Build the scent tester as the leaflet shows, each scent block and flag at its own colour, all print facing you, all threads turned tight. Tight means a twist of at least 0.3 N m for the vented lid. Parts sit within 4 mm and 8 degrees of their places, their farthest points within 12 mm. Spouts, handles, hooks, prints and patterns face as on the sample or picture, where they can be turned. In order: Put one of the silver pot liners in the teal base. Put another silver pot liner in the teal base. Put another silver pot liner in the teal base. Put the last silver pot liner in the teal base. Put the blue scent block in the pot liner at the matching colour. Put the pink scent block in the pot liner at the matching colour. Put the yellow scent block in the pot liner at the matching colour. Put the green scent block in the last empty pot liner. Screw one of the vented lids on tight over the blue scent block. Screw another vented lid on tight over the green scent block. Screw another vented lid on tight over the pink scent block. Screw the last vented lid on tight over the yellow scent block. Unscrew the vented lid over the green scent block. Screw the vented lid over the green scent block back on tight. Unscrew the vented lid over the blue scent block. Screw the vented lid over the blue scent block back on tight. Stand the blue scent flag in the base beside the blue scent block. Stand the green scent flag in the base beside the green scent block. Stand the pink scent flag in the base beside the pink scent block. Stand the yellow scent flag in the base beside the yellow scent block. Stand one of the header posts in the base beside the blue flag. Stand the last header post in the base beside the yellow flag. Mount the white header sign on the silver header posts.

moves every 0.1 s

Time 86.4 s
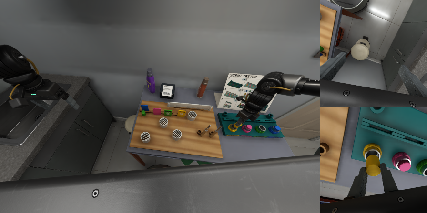C555 R623651323508598484588500547028e645550292 L395596315500600500400500497110e356512270

hold
hold
hold
hold
R500504500
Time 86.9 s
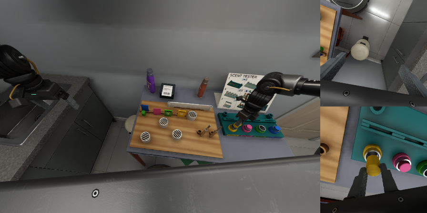C555 R623651323508598485588500547028e645550292 L395596315500600500400500497110e357512270

R500508500
R500511500
R500511500
R500513500
R500514500
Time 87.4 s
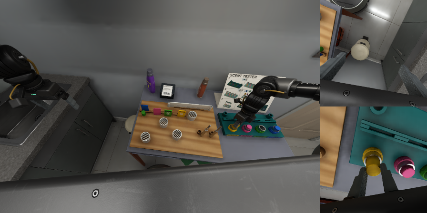C555 R623657323508598485588500547028e644552293 L395596315500600500400500497110e357512270

R500514500
R500513500
R500508500
hold
hold
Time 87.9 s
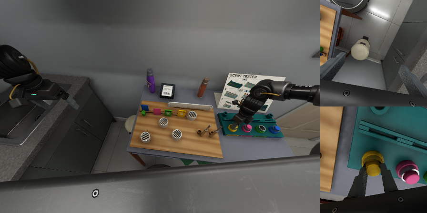C555 R623661323508598485588500547028e643555295 L395596315500600500400500497110e357512270

R500501499500500501513
hold
hold
hold
R499494500
